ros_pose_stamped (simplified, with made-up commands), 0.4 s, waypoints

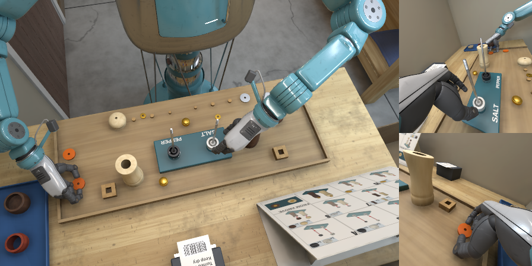R 467 -393 8, -2 40 -91, 100 9 2, 17, tips 18 24 106, 18 68 107, 6 44 72. L 463 -2 103, -29 -28 -91, -70 72 0, 28, tips 15 -17 124, 15 -77 125, 7 -43 69. Base. Camera 735 -155 819, -39 13 -91, 24 97 4
right_pose: {position: {x: 0.4672, y: -0.3933, z: 0.0084}, orientation: {x: -0.658, y: -0.725, z: -0.145, w: 0.147}}
right_gripper: {position: 0.0172}
right_thumb: {thumb_x: 0.0179, thumb_y: 0.0236, thumb_z: 0.1061}
right_index: {index_x: 0.0176, index_y: 0.0678, index_z: 0.1075}
right_middle: {middle_x: 0.0062, middle_y: 0.0437, middle_z: 0.0716}
left_pose: {position: {x: 0.4626, y: -0.0016, z: 0.1029}, orientation: {x: 0.367, y: -0.907, z: 0.079, w: 0.192}}
left_gripper: {position: 0.0284}
left_thumb: {thumb_x: 0.0150, thumb_y: -0.0168, thumb_z: 0.1245}
left_index: {index_x: 0.0151, index_y: -0.0769, index_z: 0.1252}
left_middle: {middle_x: 0.0067, middle_y: -0.0435, middle_z: 0.0689}
base: {forward: 0.0000, left: 0.0000, turn_left: 0.000}

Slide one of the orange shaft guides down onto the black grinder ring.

right_pose: {position: {x: 0.4671, y: -0.3924, z: 0.0318}, orientation: {x: -0.657, y: -0.725, z: -0.145, w: 0.147}}
right_gripper: {position: 0.0020}
right_thumb: {thumb_x: 0.0173, thumb_y: 0.0258, thumb_z: 0.1058}
right_index: {index_x: 0.0174, index_y: 0.0635, index_z: 0.1064}
right_middle: {middle_x: 0.0062, middle_y: 0.0438, middle_z: 0.0670}
left_pose: {position: {x: 0.4571, y: 0.0328, z: 0.1505}, orientation: {x: 0.435, y: -0.893, z: 0.049, w: 0.104}}
left_gripper: {position: 0.0289}
left_thumb: {thumb_x: 0.0151, thumb_y: -0.0164, thumb_z: 0.1245}
left_index: {index_x: 0.0151, index_y: -0.0771, index_z: 0.1252}
left_middle: {middle_x: 0.0057, middle_y: -0.0435, middle_z: 0.0736}
base: {forward: 0.0000, left: -0.0001, turn_left: 0.000}
